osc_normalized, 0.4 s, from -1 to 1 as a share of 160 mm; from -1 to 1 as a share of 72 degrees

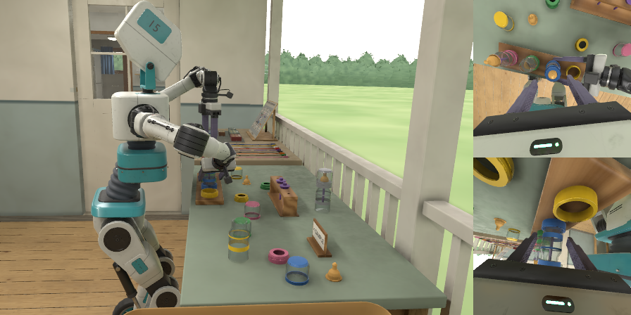R 314 -75 73, -6 82 -57, -100 -7 0, 78. L 313 -55 219, 0 1 -100, 20 -98 -1, 78. Base. Camera 24 -1574 493, 25 94 -21, 97 -25 2

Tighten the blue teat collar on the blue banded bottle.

[-0.008, 0.088, -0.040, 0.002, 0.003, -0.004, -0.22, -0.009, -0.007, -0.120, 0.001, -0.001, 0.004, -0.22, 0.000, 0.000, 0.000]
